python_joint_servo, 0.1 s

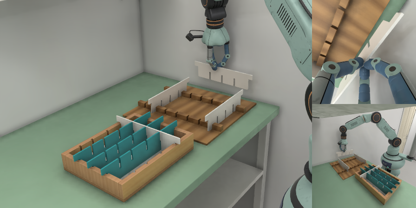R joints 33 37 73 0 59 55, 498 -347 119, 1 -10 -100, 4 -99 10, 0, tips 0 -9 146, 4 5 145, -6 5 145. Torso joints 269. Base. Camera -201 767 599, 60 -67 -43, -76 -65 -5
arm.servo_j([0.572, 0.654, 1.271, 0.003, 1.031, 0.965])
arm.gripper.move(0.000)
arm.move_thumb(0.000, -0.009, 0.146)
arm.move_index(0.004, 0.005, 0.145)
arm.move_middle(-0.006, 0.005, 0.145)
torso.move(0.269)
base.move(0.000, 0.000, 0.000)

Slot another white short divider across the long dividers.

arm.servo_j([0.540, 0.591, 1.309, -0.005, 1.060, 1.000])
arm.gripper.move(0.033)
arm.move_thumb(0.000, 0.018, 0.127)
arm.move_index(-0.025, -0.015, 0.116)
arm.move_middle(0.024, -0.014, 0.117)
